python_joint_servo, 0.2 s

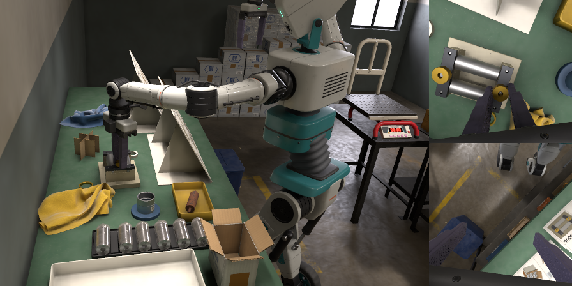R joints 143 25 -114 84 -44 99 -128, 421 -133 396, 0 0 -100, 0 100 0, 128. L joints 33 94 -42 86 -86 82 -101, 350 606 87, 0 -1 -100, -100 8 0, 28. Torso joints 345. Base. Camera -660 1343 769, 58 -70 -43, -74 -67 9
right.servo_j([2.501, 0.441, -1.982, 1.467, -0.764, 1.721, -2.232])
right.gripper.move(0.128)
left.servo_j([0.583, 1.639, -0.725, 1.495, -1.497, 1.438, -1.769])
left.gripper.move(0.028)
torso.move(0.345)
base.move(0.000, 0.000, 0.000)

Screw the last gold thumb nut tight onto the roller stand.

right.servo_j([2.501, 0.440, -1.982, 1.466, -0.764, 1.721, -2.231])
left.servo_j([0.578, 1.636, -0.718, 1.489, -1.501, 1.442, -2.269])
left.gripper.move(0.000)
